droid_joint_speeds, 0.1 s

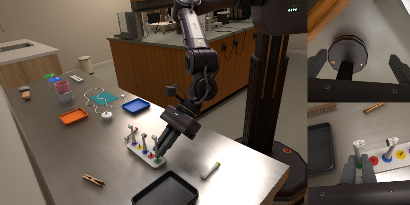R joints 84 56 -113 68 -39 -39 150, 640 -569 48, 47 -61 -63, -80 -60 -1, 10. L joints 126 -14 -112 58 -84 45 158, 504 -99 296, 0 0 -100, 0 -100 0, 110. Torso joints 755. Camera 1079 -501 417, -88 -14 -45, -10 99 -11

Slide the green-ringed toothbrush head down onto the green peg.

[-0.07, -0.03, -0.01, -0.05, 0.07, 0.01, 0.00, 1.00, 0.00, 0.00, 0.00, 0.00, 0.00, 0.00, 0.00, 0.00, 0.000]
